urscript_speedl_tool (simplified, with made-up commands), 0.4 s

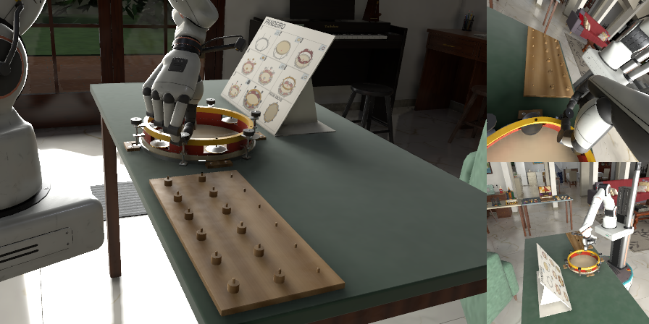R -111 372 997, -1 100 1, -22 0 -98, 13, tips 25 42 154, 25 89 157, 9 64 89, -14 61 79, -31 60 72. Base. Camera 426, 2 38 92, 100 -6 0

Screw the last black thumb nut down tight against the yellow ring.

speedl(in_tool([0.005, 0.005, -0.002, -0.01, 0.00, -2.02]), a=5)
rq_move(226)
set_thumb([0.000, 0.000, 0.000])
set_index([0.000, 0.004, -0.002])
set_middle([0.000, -0.003, 0.021])
set_ring([0.001, -0.005, 0.014])
set_little([0.000, -0.005, 0.012])
set_base([0.000, 0.000, 0.000])
